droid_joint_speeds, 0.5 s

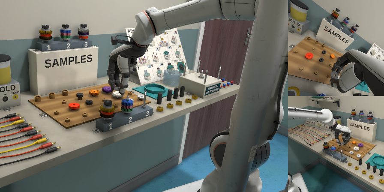R joints -12 -10 119 -21 40 8, 565 106 92, 1 0 -100, 100 3 1, 24, tips 21 43 177, 34 88 178, 9 89 178, -14 58 83, -30 58 75. Torso joints 394. Base. Camera -360 558 463, 80 -49 -36, -49 -87 10

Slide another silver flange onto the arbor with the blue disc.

[-0.15, -0.48, 0.28, -0.17, 0.28, 0.09, 0.93, 0.000, 0.000, 0.000, 0.000, 0.000, 0.000, 0.000, 0.000, 0.000, -0.002, 0.004, -0.004, -0.001, 0.003, -0.006, 0.000, 0.000, 0.000, 0.000]
